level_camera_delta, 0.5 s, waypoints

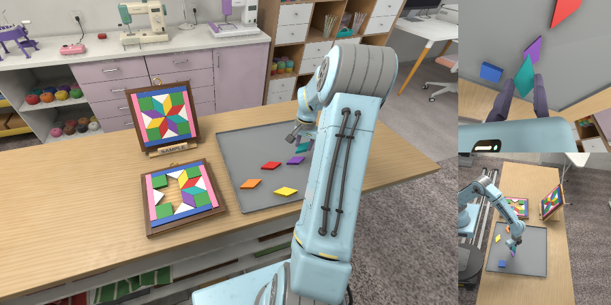R 264 551 599, 2 100 -1, -87 2 50, 33. Base. Head -17 45. Camera 1507, 0 71 71, 100 0 0

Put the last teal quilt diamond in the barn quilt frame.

R332500444499431496490 B500500500
